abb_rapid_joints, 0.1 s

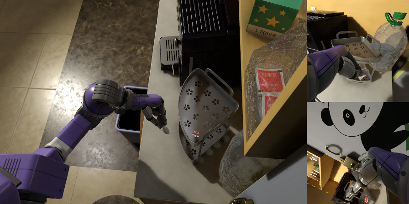R joints 74 52 -12 123 -92 42 -88, 484 -102 420, 0 100 10, 100 0 -1, 96, tips 15 -12 123, 21 106 124, 4 106 125, -13 107 122. L joints 48 57 36 123 63 -106 63, 439 407 271, 39 -43 -81, -75 -66 -1, 0, tips 15 -37 125, 16 -53 126, 6 -45 63, -11 -44 56. Torso joints 399. Camera 522 64 1124, -13 44 -89, 99 11 -9
T_ROB_R: MoveAbsJ [73.5,51.6,-12.0,123.4,-91.5,41.9,-88.2], vmax, fine, tool0;
T_ROB_R: g_MoveTo 96.0;
T_ROB_R: Set_thumb [14.9,-12.0,123.1];
T_ROB_R: Set_index [21.1,105.6,124.2];
T_ROB_R: Set_middle [3.9,106.3,125.3];
T_ROB_R: Set_ring [-12.6,106.7,121.6];
T_ROB_L: MoveAbsJ [48.2,57.1,35.5,123.5,63.4,-105.8,63.2], vmax, fine, tool0;
T_ROB_L: g_MoveTo 0.0;
T_ROB_L: Set_thumb [15.1,-37.4,125.2];
T_ROB_L: Set_index [16.3,-53.2,126.1];
T_ROB_L: Set_middle [6.3,-44.9,62.5];
T_ROB_L: Set_ring [-10.7,-43.5,55.8];
Set_torso [399.4];

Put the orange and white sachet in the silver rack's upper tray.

T_ROB_R: MoveAbsJ [73.6,51.6,-12.1,123.4,-91.5,41.9,-88.2], vmax, fine, tool0;
T_ROB_L: MoveAbsJ [57.4,64.4,26.4,113.4,68.8,-101.7,60.5], vmax, fine, tool0;
T_ROB_L: Set_thumb [17.8,-62.7,114.5];
T_ROB_L: Set_index [21.2,-28.1,114.7];
T_ROB_L: Set_middle [6.3,-44.7,63.1];
T_ROB_L: Set_ring [-10.6,-43.6,55.8];
